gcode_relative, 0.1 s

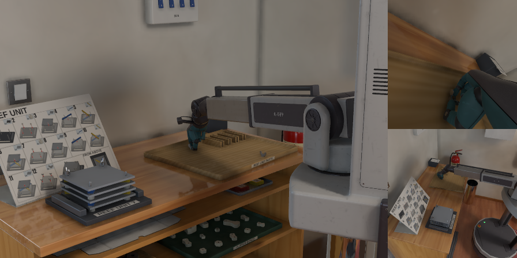R 742 -523 3, 0 0 -100, 62 -78 0, 0, tips 18 35 104, 19 60 103, 7 34 79, -8 30 72, -17 30 63. Base. Camera -170 1301 627, 43 -87 -25, -90 -44 -1

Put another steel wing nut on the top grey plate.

G91 G1 X0.1 Y0.1 Z0.4
M100 (middle) -0.1 -0.3 -1.3
M100 (ring) 0.1 -0.3 -1.2
M100 (little) 0.3 0.3 -1.2
